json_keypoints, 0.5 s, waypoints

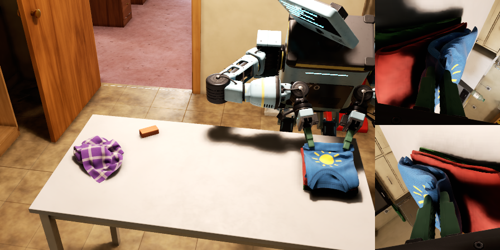R 532 -69 907, 77 25 -59, -61 3 -79, 8. L 525 54 908, 76 -26 -59, 61 -1 79, 8. Base. Camera 1782 -288 1813, -81 -15 -56, -18 98 -1
{"right": {"points": [439.3, -99.0, 977.8, 540.2, -69.5, 918.2, 522.9, -68.8, 896.0]}, "left": {"points": [433.6, 84.6, 978.8, 533.8, 53.6, 918.8, 516.8, 53.9, 896.7]}, "base": [0.0, 0.0, 0.000]}

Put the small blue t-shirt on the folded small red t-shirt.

{"right": {"points": [425.4, -98.8, 959.3, 528.3, -69.6, 903.4, 513.9, -68.9, 882.9]}, "left": {"points": [419.2, 84.5, 960.0, 521.6, 53.4, 904.1, 506.6, 53.7, 882.7]}, "base": [-0.1, 0.0, 0.000]}
